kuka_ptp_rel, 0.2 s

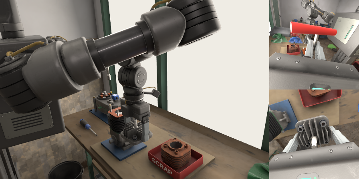R joints 109 22 -111 138 -68 2 13, 366 -165 190, 0 0 -100, 17 -99 0, 92. L joints 97 72 -111 112 7 63 -98, 420 236 393, -22 -98 0, -98 22 0, 9. Torso joints 821. Base. Camera 98 -724 565, 41 85 -32, 89 -46 -6

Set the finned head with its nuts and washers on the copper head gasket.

R: PTP_REL {A1 3.34, A2 0.21, A3 1.78, A4 0.40, A5 0.15, A6 4.20, A7 0.78}
R: GRIP(82.0)
L: PTP_REL {A1 -0.02, A2 -0.02, A3 0.01, A4 -0.05, A5 0.03, A6 0.03, A7 0.03}
L: GRIP(4.4)
